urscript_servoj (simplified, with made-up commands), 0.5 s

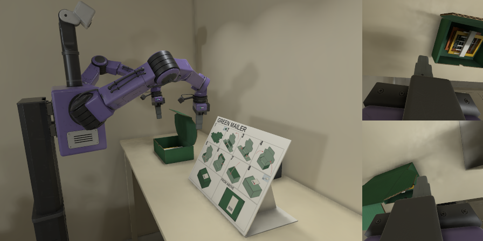R joints 124 26 50 83 -27 -80 81, 569 -125 197, 2 14 -99, -32 -94 -14, 0. L joints 144 40 25 98 -26 -73 38, 524 275 187, 3 -11 -99, -12 -99 11, 0. Torso joints 825. Base. Camera -29 -1139 476, 44 88 -21, 89 -45 -4
right: servoj([2.1707, 0.4493, 0.8772, 1.4470, -0.4634, -1.4041, 1.4154])
right: rq_move(255)
left: servoj([2.5101, 0.6906, 0.4399, 1.7160, -0.4467, -1.2697, 0.6678])
left: rq_move(255)
set_torso([0.825])
set_base([0.000, 0.000, 0.0000])

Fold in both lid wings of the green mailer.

right: servoj([2.1711, 0.4463, 0.8773, 1.4476, -0.4634, -1.4040, 1.4179])
right: rq_move(254)
left: servoj([2.2231, 0.4548, 0.5175, 1.1768, -0.1436, -1.4717, 0.7230])
set_base([0.000, 0.000, 0.0001])
